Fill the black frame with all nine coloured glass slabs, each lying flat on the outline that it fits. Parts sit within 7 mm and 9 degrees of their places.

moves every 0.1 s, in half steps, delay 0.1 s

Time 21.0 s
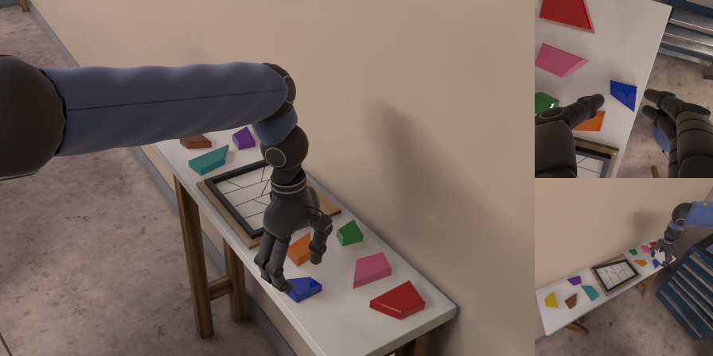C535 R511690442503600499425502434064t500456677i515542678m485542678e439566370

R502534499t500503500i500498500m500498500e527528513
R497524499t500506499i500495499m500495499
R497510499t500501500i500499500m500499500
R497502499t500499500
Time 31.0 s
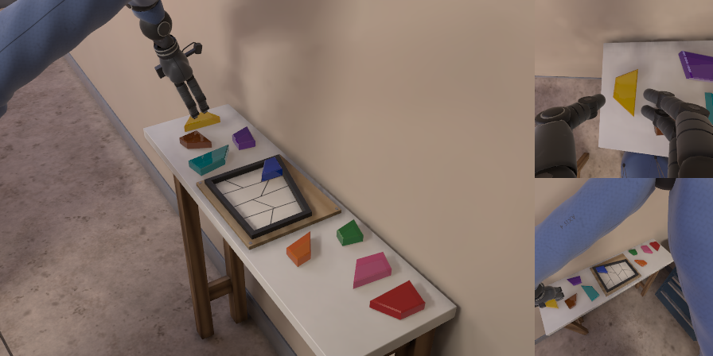C535 R444684601520594528549516414061t500458676i515541678m485541678e458548489

R508508511478500514500
R509514518473500517500
R510518515473500517500e496528561
R510520515474500516500e504546563
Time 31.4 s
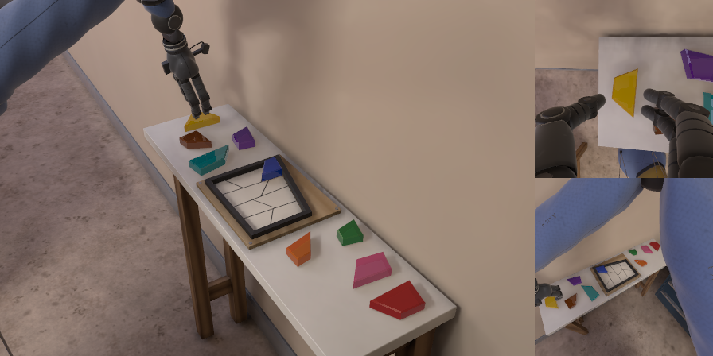C535 R445687603512598515548508412061t500458676i515541678m485541678e456548497

R509524513476502515500i500499500e499542566
R504528507484502508500t500503500i500497500m500497500e496530552
R498532501495500503500t500502500
R496522497t500507499i500495499m500495499
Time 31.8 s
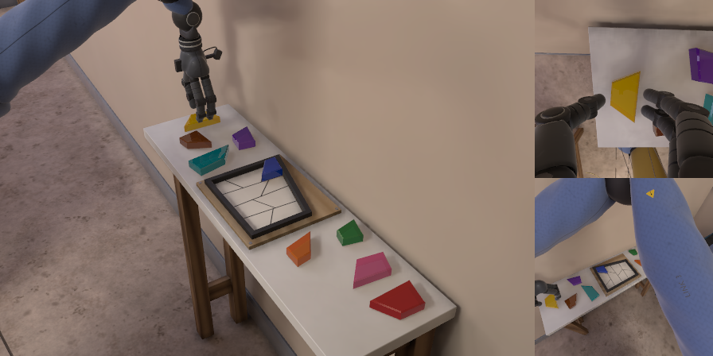C535 R447693605501600498546498411060t500458676i515541678m485541678e455555509

R498510496t500501500i500499500m500499500
hold
R497500499
hold
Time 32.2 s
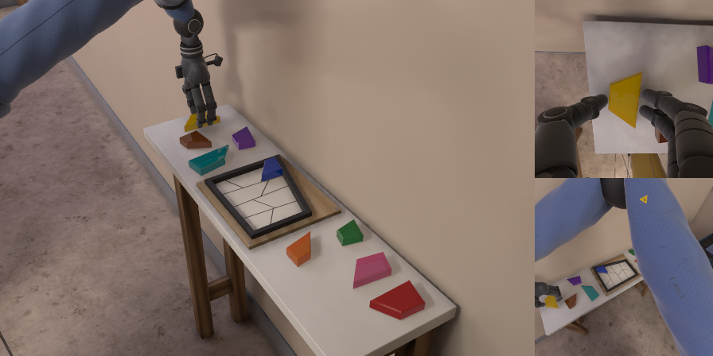C535 R447697605501600498547498412054t500461676i515538678m485538678e456557510

hold
Rt500504500i500495500m500496500
R499498498m500495500
Rt500504500i500495500
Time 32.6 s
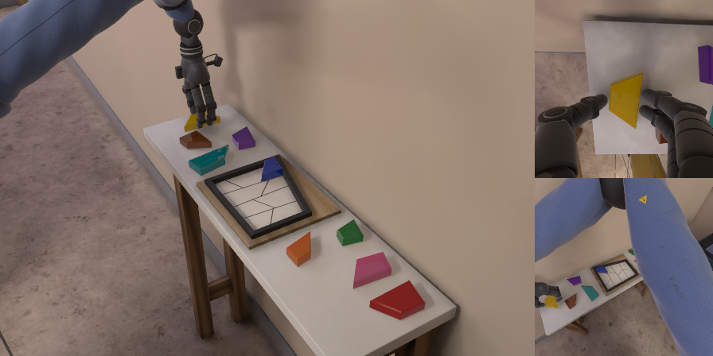C535 R447697605501600498547498412051t500463676i515536678m485537678e456557510

Rt500501500i500499500m500495500
R497494499t500509498i500493498m500494499
R497490499t500520494i500485496m500486496
R497478499500502500500t500529490i500478493m500480494
R496462497500506500500m500479494
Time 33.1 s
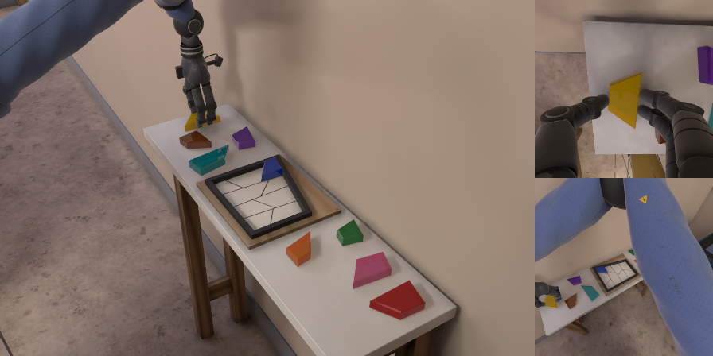C535 R447696605501600498547498412045t500466676i515533678m485533678e456556510

R499446494502520499500i500478494m500478494
R503436485503534501500m500479494
R515440465503552501500t500526491e525502441
R526454446503566501500
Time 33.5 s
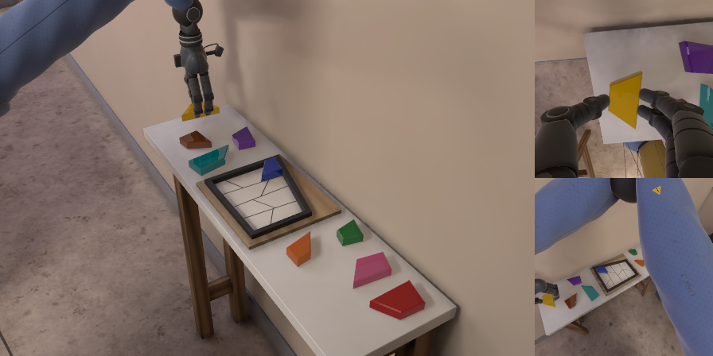C535 R448685603500600499529499404044t500466676i515533678m485533678e458553500

R531474434504576503500
R532488429504582503500
R533496426501584502500t500525492i500480495m500480495e542544417
R532496429499584503500e539548420
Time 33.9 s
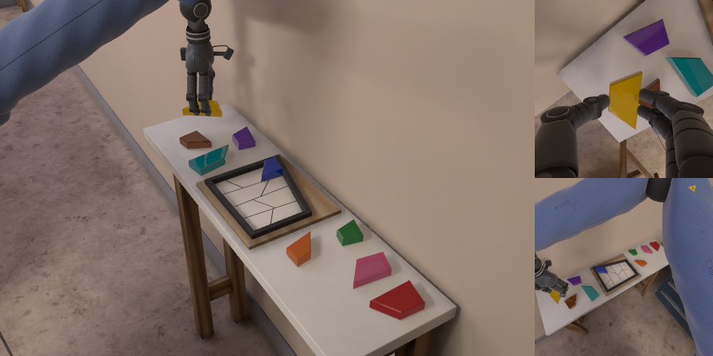C535 R455681590499600503478502402044t500466676i515533678m485533678e465557485

R534496428500584504500
R534496428500584504500t500524492
R533496426500584504500m500481494
R534494428500584504500m500481495
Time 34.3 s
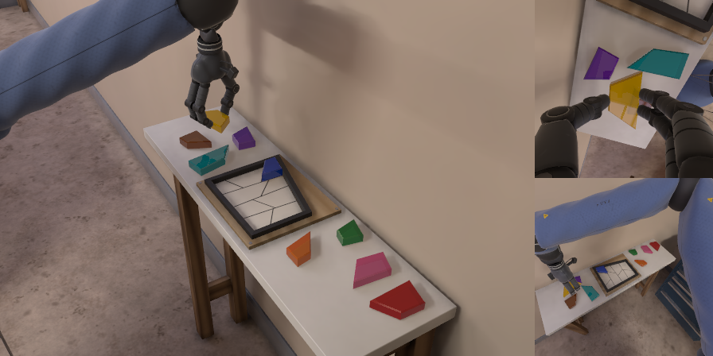C535 R463681575498600505425501434044t500466676i515533678m485533678e473567466

R534494428499584507500t500523493i500481495e523566415
R533496426499586507500e520574415
R533498426499586507500e516578419
R533496430499582507500
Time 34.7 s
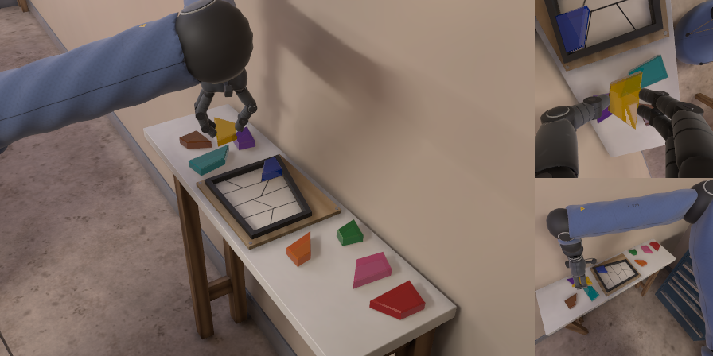C535 R471681559496600508400497493045t500466676i515533678m485533678e478581445

R525498444498564505500e505554441
R519500458497546504500e498522462
R514498466497540504500e495506469
R514500466497538504500e495506469
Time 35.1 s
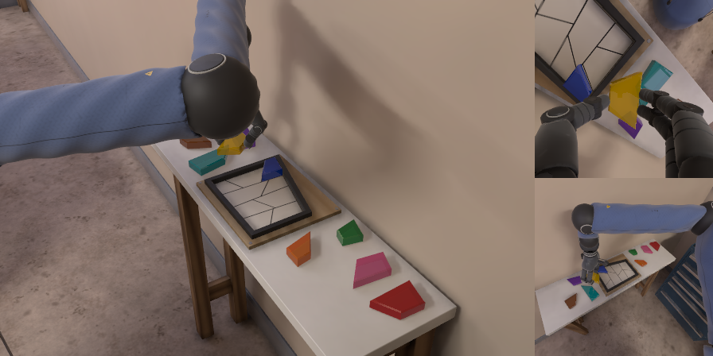C535 R478682546495599510411491545045t500466676i515533678m485533678e479594429

R513502468497534504500e496510471
R512502471499532503500e495508473
R511504474499530503500e496510475
R511502474499530503500e496512471
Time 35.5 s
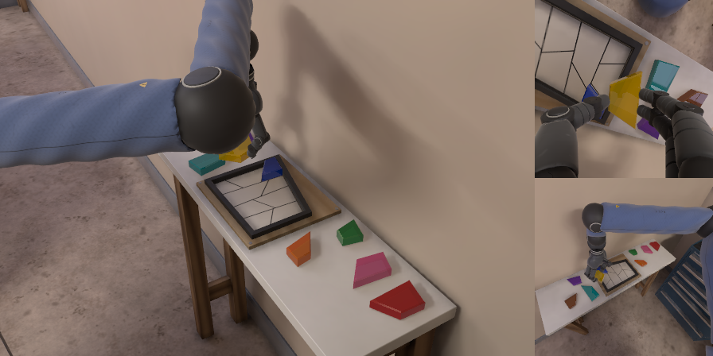C535 R481683540495599511426489566045t500466676i515533678m485533678e478596423

R510504472499530503500e495514473
R510506472499528503500e494510472
R509506475500526504500e492498477
R508504477499522503500e491486480
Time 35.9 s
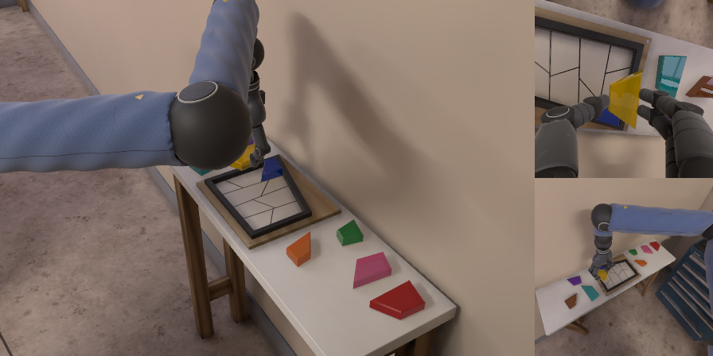C535 R483685534494599512442487581045t500466676i515533678m485533678e476597417

R504502486498514501500e493478486
R501500493500506500500e493476495
hold
hold
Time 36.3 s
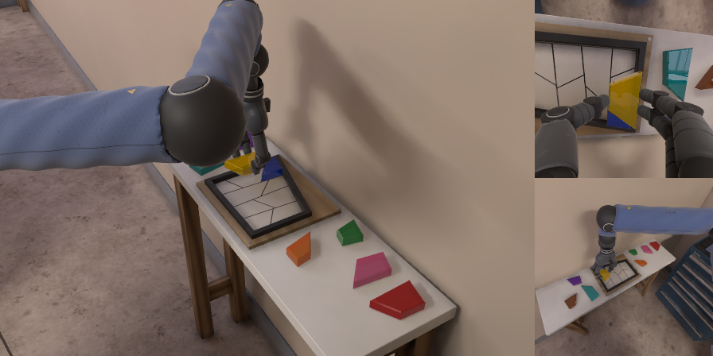C535 R485687532494599512450487586045t500466676i515533678m485533678e475593415

hold
hold
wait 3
R496504500e500498500
R493514499e498488501
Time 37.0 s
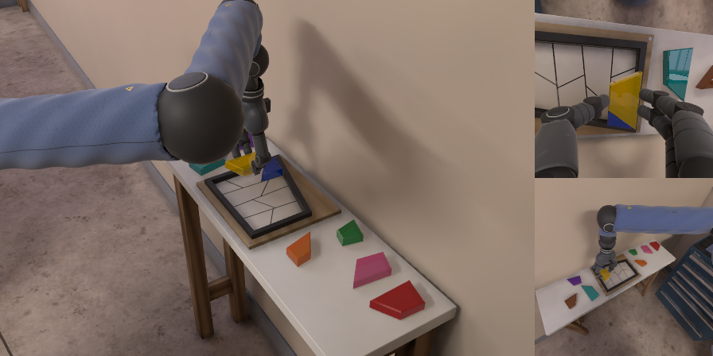C535 R485687532494599512450487586045t500466676i515533678m485533678e475592415

R495522498501500497500e495474503
R497524499e492464506
R497516499e493470508
R496510497e495478507
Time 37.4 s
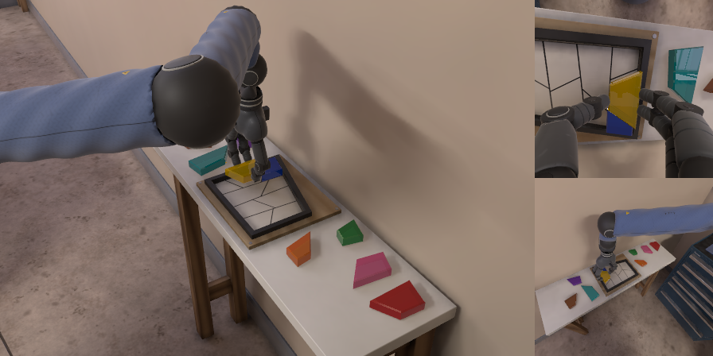C535 R484693532495599512450487586045t500466676i515533678m485533678e473585416

R497502499e497488504
R497500499t500517495i500486496m500486496
Rt500506499i500495499m500495499
Rt500499500i500501500m500501500
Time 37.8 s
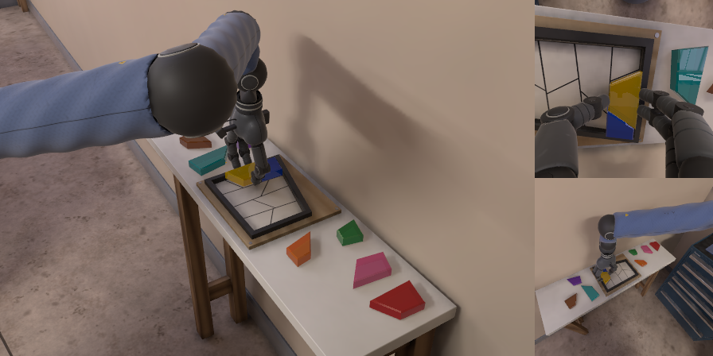C535 R484694532495599512450487586045t500466676i515533678m485533678e473583417

Rt500498500i500502500m500502500
Rt500498500i500503500m500503500
hold
Ri500502500
Rt500499500
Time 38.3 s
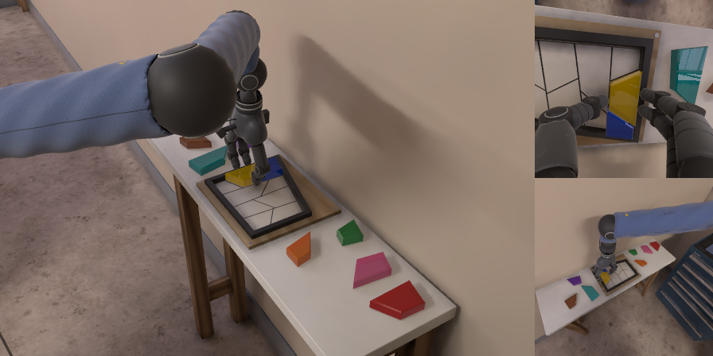C535 R484694532495599512450487585051t500463676i515537678m485537678e473583416

Rm500501500
R496496500503500501500t500499500
R495496503504500503500t500499500
R496496502504500503500
hold
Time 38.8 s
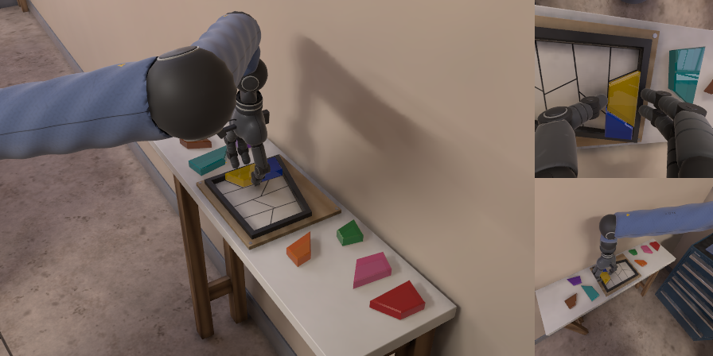C535 R484694532494599514450485585053t500462676i515537678m485537678e473584416

R496496502503500501500
hold
hold
R497496499t500500501
R497492499
